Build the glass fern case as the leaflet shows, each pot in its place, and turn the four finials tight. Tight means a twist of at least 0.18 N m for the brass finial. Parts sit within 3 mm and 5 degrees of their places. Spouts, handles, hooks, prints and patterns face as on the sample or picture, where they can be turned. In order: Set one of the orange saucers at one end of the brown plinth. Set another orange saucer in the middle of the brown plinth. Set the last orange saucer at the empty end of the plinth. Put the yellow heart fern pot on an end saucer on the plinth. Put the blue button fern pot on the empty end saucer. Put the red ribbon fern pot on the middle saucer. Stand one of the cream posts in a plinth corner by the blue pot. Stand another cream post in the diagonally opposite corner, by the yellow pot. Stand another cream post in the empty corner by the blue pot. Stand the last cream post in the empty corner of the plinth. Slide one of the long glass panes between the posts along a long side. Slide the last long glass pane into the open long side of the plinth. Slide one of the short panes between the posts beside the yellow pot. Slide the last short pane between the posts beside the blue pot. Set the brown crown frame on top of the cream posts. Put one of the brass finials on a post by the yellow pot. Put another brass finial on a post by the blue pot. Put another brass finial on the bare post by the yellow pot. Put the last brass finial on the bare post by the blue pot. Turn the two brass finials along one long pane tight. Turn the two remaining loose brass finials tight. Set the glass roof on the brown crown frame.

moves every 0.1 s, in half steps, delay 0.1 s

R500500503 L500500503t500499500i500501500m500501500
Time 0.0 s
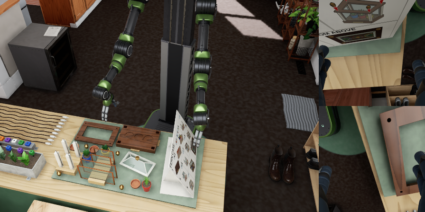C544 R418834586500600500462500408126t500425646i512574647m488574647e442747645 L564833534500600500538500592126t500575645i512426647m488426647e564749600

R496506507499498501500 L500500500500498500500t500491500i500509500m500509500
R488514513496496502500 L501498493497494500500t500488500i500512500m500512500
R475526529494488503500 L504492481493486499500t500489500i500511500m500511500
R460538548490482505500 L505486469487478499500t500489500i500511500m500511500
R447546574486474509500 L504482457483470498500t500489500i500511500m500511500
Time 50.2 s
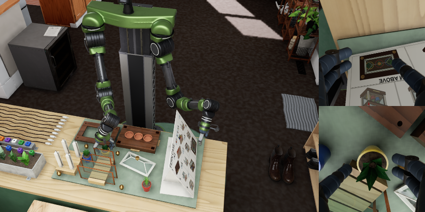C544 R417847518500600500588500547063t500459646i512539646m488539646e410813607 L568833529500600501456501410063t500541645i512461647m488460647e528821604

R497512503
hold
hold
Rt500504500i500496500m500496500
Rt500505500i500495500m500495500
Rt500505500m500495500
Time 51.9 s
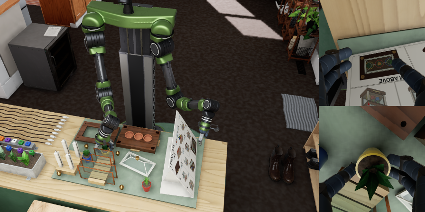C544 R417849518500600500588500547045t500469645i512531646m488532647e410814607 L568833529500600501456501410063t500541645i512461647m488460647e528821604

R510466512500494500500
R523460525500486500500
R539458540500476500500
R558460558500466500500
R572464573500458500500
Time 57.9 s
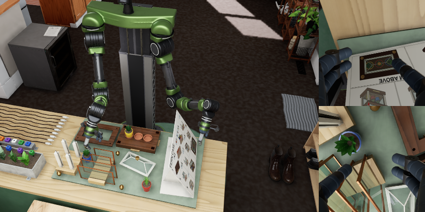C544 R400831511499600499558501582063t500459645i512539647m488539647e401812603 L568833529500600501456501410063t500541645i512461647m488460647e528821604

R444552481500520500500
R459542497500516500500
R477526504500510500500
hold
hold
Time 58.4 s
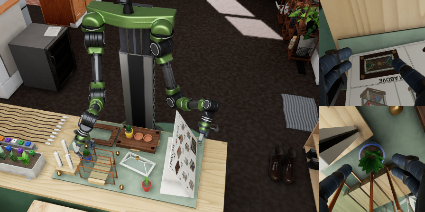C544 R391839507500600500567500575063t500459645i512539647m488539647e399812602 L568833529500600501456501410063t500541645i512461647m488460647e528821604

hold
hold
R499508501
R499514501
R497524503
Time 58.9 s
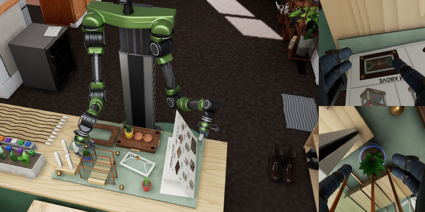C544 R391840507500600500567500574063t500459645i512539647m488539647e399812603 L568833529500600501456501410063t500541645i512461647m488460647e528821604

R497530503
R497536503
R499538501499502499500
R499534501
R497530503
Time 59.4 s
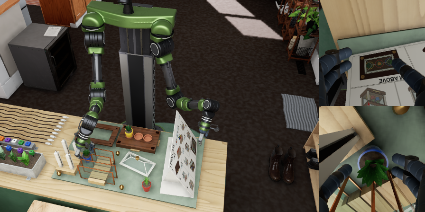C544 R391846508500600500567500574063t500459645i512539647m488539647e398813604 L568833529500600501456501410063t500541645i512461647m488460647e528821604

R499522501
R499516501
hold
hold
hold
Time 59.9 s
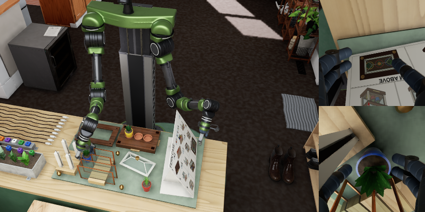C544 R391850507500600500568500574063t500459645i512539647m488539647e398814605 L568833529500600501456501410063t500541645i512461647m488460647e528821604

Rt500504500i500496500m500496500
Rt500505500i500495500m500495500
Rt500505500i500495500m500495500
Rt500505500i500495500m500495500
Rt500505500i500495500m500495500
Rt500505500i500495500m500495500
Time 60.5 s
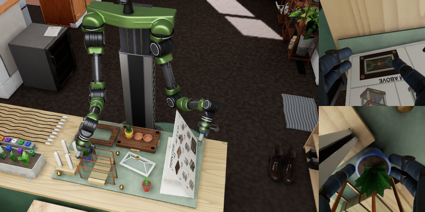C544 R391850507500600500568500574050t500466645i512533647m488533647e398814605 L568833529500600501456501410063t500541645i512461647m488460647e528821604

Rt500501500i500495500m500499500
Rt500503499i500498499m500497499
Rt500508498i500495499m500493498
Rt500514497i500491498m500490498
Rm500490498
R499494504t500513497i500490498m500489498
R499488504
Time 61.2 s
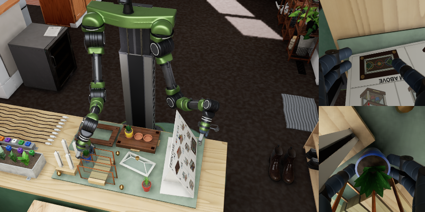C544 R391850507500600500568500574046t500468645i512531646m488531646e398814605 L568833529500600501456501410063t500541645i512461647m488460647e528821604

R503478508
R510470512500498500500
R526468527
R544468544500496500500
R568474562500496500500
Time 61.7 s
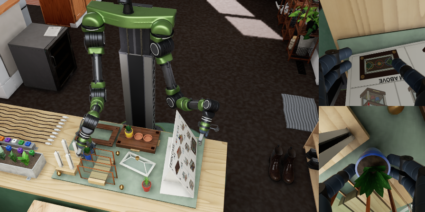C544 R393845510500600500567500574046t500469645i512531646m488531646e399814606 L568833529501600501456501410063t500541645i512461647m488460647e528821604

R590480571500494500500
R607486570500492500500
R619486563500490500500
R629486550500488500500
R637486538501488499500
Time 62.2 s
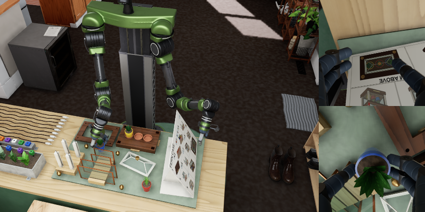C544 R413841523500600499563501577046t500469645i512531646m488531646e405819614 L568833529500600501456501410063t500541645i512461647m488460647e528821604

R641486528501488499500
R642484524501486499500
R641486525501486499500
R640484530500484500500
R640486538500484500500
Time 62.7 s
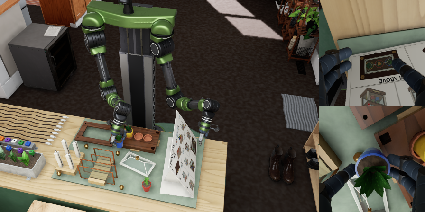C544 R441838528500600500556500583046t500469645i512531646m488531646e415817615 L568833529501600501456501410063t500541645i512461647m488460647e528821604

R637486547500482500500
R633490557501482499500
R628494563500482497500
R618498561500482497500
R604504556499484499500
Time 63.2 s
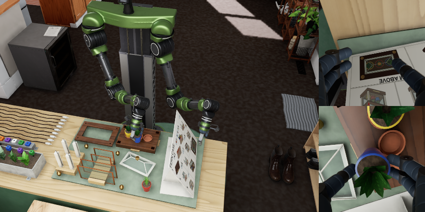C544 R469836538500600500545500589046t500469645i512531646m488531646e426814616 L568833529501600501456501410063t500541645i512461647m488460647e528821604

R579506544500488500500
R553508531500492500500
R529504519
hold
R503500506500498497500
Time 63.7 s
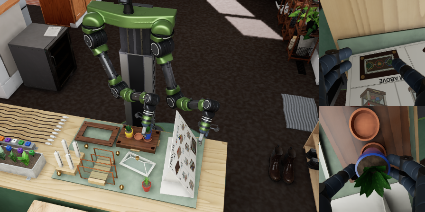C544 R483837545500600500539500592046t500469645i512531646m488531646e433813619 L568833529500600501456501410063t500541645i512461647m488460647e528821604

hold
hold
R499500501500500500500
R499504501
R499506501
R499512501
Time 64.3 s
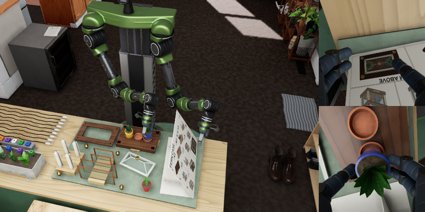C544 R483837545500600500538500592046t500469645i512531646m488531646e433813619 L568833529500600501456501410063t500541645i512461647m488460647e528821604

R499520501501498499500
R499524501
R499524501
R499520501
R499516501
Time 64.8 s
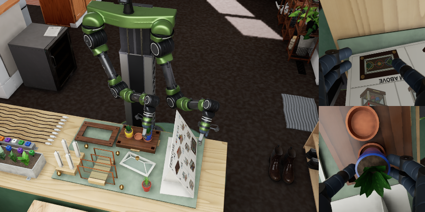C544 R483841545501600501537499593046t500469645i512531646m488531646e432814620 L568833529500600501456501410063t500541645i512461647m488460647e528821604

R499512501t500506499i500495499m500494499
Rt500501500i500499500m500499500
Rt500498500i500502500m500502500
Rt500497500i500503500m500503500
Rt500497500i500504500m500504500
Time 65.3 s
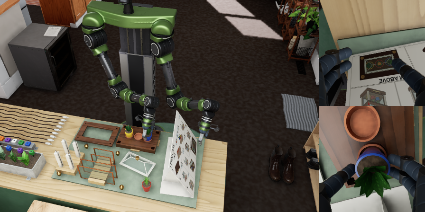C544 R483842545501600501537499593050t500466645i512533647m488533647e431814620 L568833529500600501456501410063t500541645i512461647m488460647e528821604

Rt500495500i500505500m500505500
hold
Ri500502500m500502500
hold
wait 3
R497492503 L492492500499500499500
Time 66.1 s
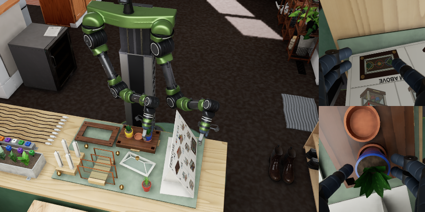C544 R483842545501600501537499593059t500461645i512538646m488538647e431814620 L568833529500600501456501410063t500541645i512461647m488460647e528821604

R497484503 L480480498494500497500
R496468504 L463458493491500495500
R492456506 L446438488486502492500
R476448513500498500500 L430418484483502489500
R455452521 L417404480480502489500
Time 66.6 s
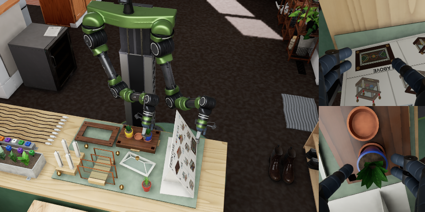C544 R482836545501600501537499593059t500461645i512538646m488538647e432813619 L561824527505600494456497410063t500541645i512461647m488460647e526821603

R426466526499496501500 L410396479478502488500
R399482529 L406392477478502488500
R376494529499496501500 L403392478480502486500
R362502530 L403394478480502486500
R358506534 L402398476480502486500
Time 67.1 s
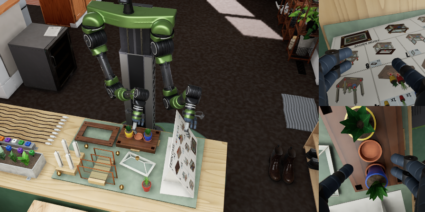C544 R462831550501600500535500594059t500461645i512538646m488538647e421820625 L543803522514597480454488412063t500541645i512461647m488460647e521820597

R358506540501498501500 L399402473481502488500
R357504544 L396414465484502491500
R357504544501500501500 L394428455487502493500
R356504540 L392452443493502496500
R354506536500502500500 L393478430500504500500
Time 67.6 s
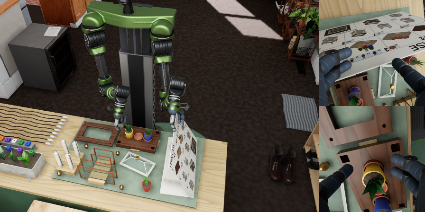C544 R433832558501600500535499594059t500461645i512538646m488538647e406826638 L523786513520593470452482414063t500541645i512461647m488460647e513815585

R352504531500504500500 L398508418506504503500
R355504529 L405532408509504505500
R366504525501504501500 L414552405512504508500
R382504523 L421566403513504509500
R409504518 L429576403513504509500
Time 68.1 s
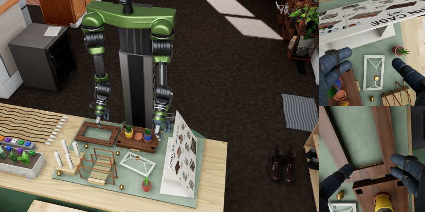C544 R405833564501600501537499593059t500461645i512538646m488538647e397828648 L503792495516596476450486414063t500541645i512461647m488460647e504810577

R435502513500502500500 L436586404513504509500
R462502508 L440590403513504509500
L445594404514504511500
L448598407514504511500
L453602409514504511500
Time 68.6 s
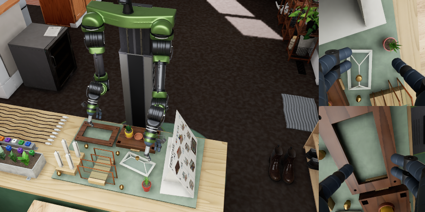C544 R397833565501600501537499593059t500461645i512538646m488538647e396829651 L491809475509599486449493415063t500541645i512461647m488460647e500804570

L459610418514504511500
L465614426514504511500
L476614441513504509500
L484604455512502508500
L493584472509502505500
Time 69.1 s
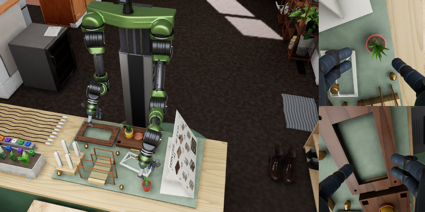C544 R397833565501600501537499593059t500461645i512538646m488538647e396829651 L484829462503600496447499415063t500541645i512461647m488460647e498797563

L500562486507502504500
L501536496
hold
hold
hold
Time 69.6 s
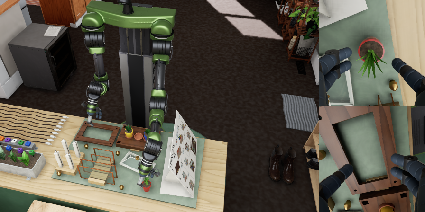C544 R397833565501600501537499593059t500461645i512538646m488538647e396829651 L483839459501600501446501416063t500541645i512461647m488460647e499793560

hold
L500506500
L500512500499498501500
L500522500
L501530501
L500536503
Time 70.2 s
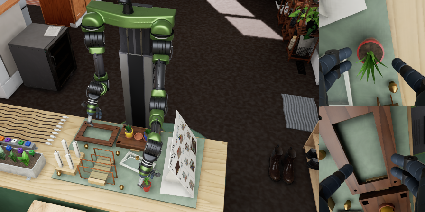C544 R397833565501600501537499593059t500461645i512538646m488538647e396829651 L483842459500600500446500416063t500541645i512461647m488460647e499793560

L500538503499500501500
L500536503
L500530503
L500522503
L500514503
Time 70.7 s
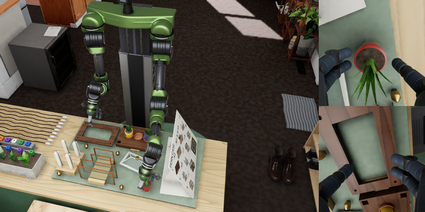C544 R397833565501600501537499593059t500461645i512538646m488538647e396829651 L484848459500600500446500416063t500541645i512461647m488460647e499794560

hold
hold
hold
L500502503t500495500i500505500m500505500
hold
Lt500495500i500505500m500505500
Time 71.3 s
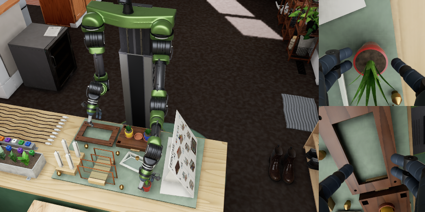C544 R397833565501600501537499593059t500461645i512538646m488538647e396829651 L484850459500600500446500416057t500538645i512464647m488463647e499794561

Lt500495500i500505500m500505500
Lt500495500i500505500m500505500
Lt500495500i500505500m500505500
Lt500498500i500501500m500505500
Lt500497499i500503499m500502499
Lt500492498i500506499m500506499
Lt500486497i500510498m500509498
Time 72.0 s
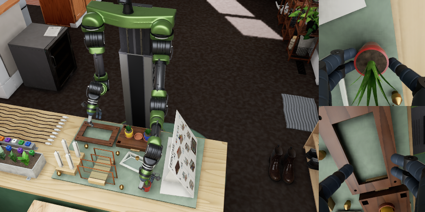C544 R397833565501600501537499593059t500461645i512538646m488538647e396829651 L484850459500600500446500416047t500533645i512469647m488468647e499794561

L500496500t500486497i500510498m500510498
L500492500i500511498m500511498
L499482504
L499470510
L498460526
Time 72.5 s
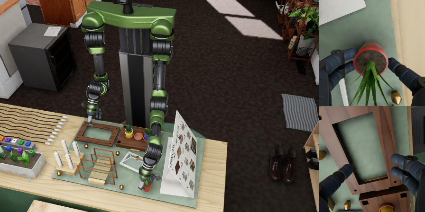C544 R397833565501600501537499593059t500461645i512538646m488538647e396829651 L484849459500600500446500416045t500531645i512469647m488469647e499794560

L499454545500502500500
L497450571
L495450596500504500500
L492452616500504500500
L490454628501504499500
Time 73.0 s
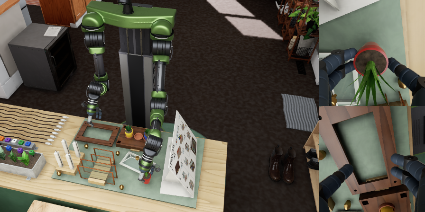C544 R397833565501600501537499593059t500461645i512538646m488538647e396829651 L483840468499600499446499416045t500531645i512469647m488469647e499802568

L487458633501504499500
L483464638503504500500
L477472638501504501500
L467480637501504501500
L455488636503504500500
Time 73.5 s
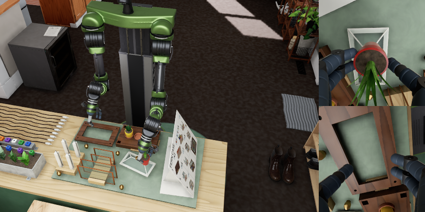C544 R397833565501600501537499593059t500461645i512538646m488538647e396829651 L480831497499600499443499418045t500531645i512469647m488469647e499818590

L446496633
L442502632
L440506631501502501500
L447510629500504500500
L460516630500508500500
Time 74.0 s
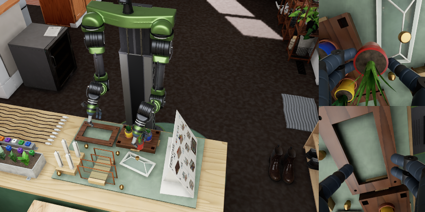C544 R397833565501600501537499593059t500461645i512538646m488538647e396829651 L469830523500600499441499419045t500531645i512469647m488469647e497825609

L478524622501510499500
L496528609503512500500
L507528586501512501500
L510524559501512501500
L510518536500510500500
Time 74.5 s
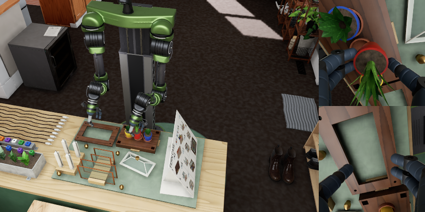C544 R397833565501600501537499593059t500461645i512538646m488538647e396829651 L466834544500600499436499423045t500531645i512469647m488469647e501828625

hold
hold
hold
hold
hold
hold
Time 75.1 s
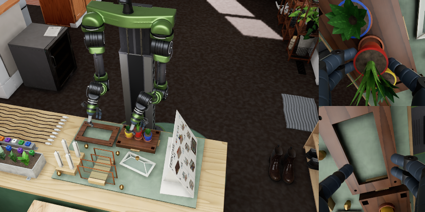C544 R397833565501600501537499593059t500461645i512538646m488538647e396829651 L467836548500600499433500426045t500531645i512469647m488469647e503829630

L501504501
L501510501501500501500
L501518501503502500500
L501524501
L501526501
L501524501
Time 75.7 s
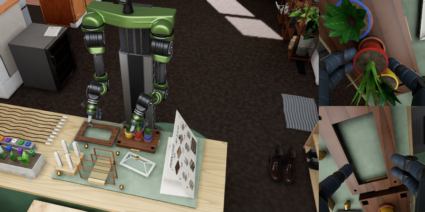C544 R397833565501600501537499593059t500461645i512538646m488538647e396829651 L467840548500600501433501426045t500531645i512469647m488469647e503829631

L500518500
L500514503t500490498i500509498m500508498
Lt500497500i500503500m500503500
Lt500501500i500499500m500499500
Lt500502500i500498500m500498500
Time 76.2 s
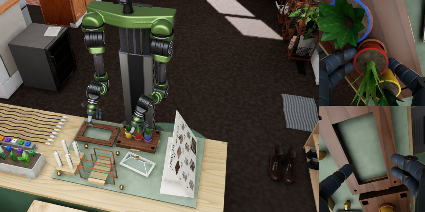C544 R397833565501600501537499593059t500461645i512538646m488538647e396829651 L467842548500600501433501426048t500533645i512468647m488467647e504829633

L500502500t500503500i500497500m500497500
Lt500504500i500496500m500496500
Lt500505500i500495500m500495500
hold
Lm500498500
hold
